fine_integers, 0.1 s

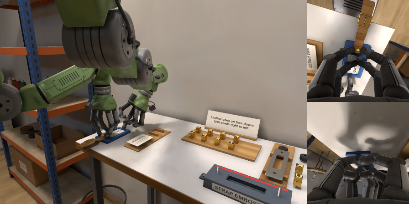R 431 92 23, -51 29 -81, -28 -95 -16, 0, tips 0 0 147, 18 11 109, -18 11 108, -18 -11 109. L 338 99 29, 0 0 -100, -23 97 0, 13, tips 19 14 146, 18 -15 146, -18 -6 143, -18 7 143. Base. Camera -102 -476 336, 76 59 -27, 61 -79 -1
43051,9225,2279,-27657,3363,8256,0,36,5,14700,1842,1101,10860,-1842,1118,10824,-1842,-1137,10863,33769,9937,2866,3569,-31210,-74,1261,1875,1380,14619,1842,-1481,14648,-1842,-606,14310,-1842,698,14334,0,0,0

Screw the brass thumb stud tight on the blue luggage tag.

42942,9010,1204,-27783,3385,8170,341,781,-801,15251,1842,1092,10867,-1842,1124,10816,-1842,-1123,10939,33779,9230,2836,-4767,-31056,-73,0,1875,880,14419,1842,-481,14248,-1842,-481,14282,-1842,598,14334,-12,12,0
